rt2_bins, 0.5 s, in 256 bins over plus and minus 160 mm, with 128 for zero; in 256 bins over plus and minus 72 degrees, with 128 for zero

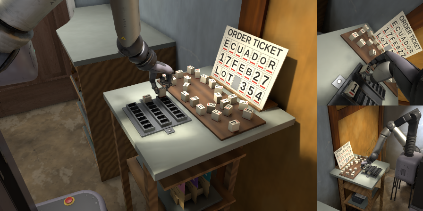R 465 -31 845, 0 0 -100, 100 10 0, 11, tips 11 23 104, 12 56 106, 5 38 55, -8 35 50. Base. Camera 210 -701 1261, 28 78 -55, 93 -36 -2

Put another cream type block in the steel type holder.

0 128 128 120 128 128 128 255 128 128 128 128 128 128 128 128 128 128 128 128 128 128 128
